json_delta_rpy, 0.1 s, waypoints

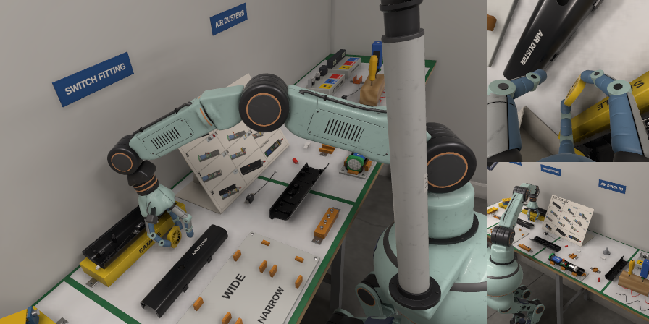R 417 411 843, -25 -12 -96, 86 42 -27, 57, tips 0 -43 147, 30 13 149, -31 13 148. Base. Camera -253 686 1498, 65 -52 -55, -68 -72 -12

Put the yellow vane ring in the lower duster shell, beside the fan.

{"arm": {"rotation": {"roll": 0.1, "pitch": 0.0, "yaw": 0.1}, "grip": 0.30, "index": {"index_x": -15.5, "index_y": -2.8, "index_z": -3.6}, "middle": {"middle_x": 15.1, "middle_y": -2.8, "middle_z": -3.4}}}
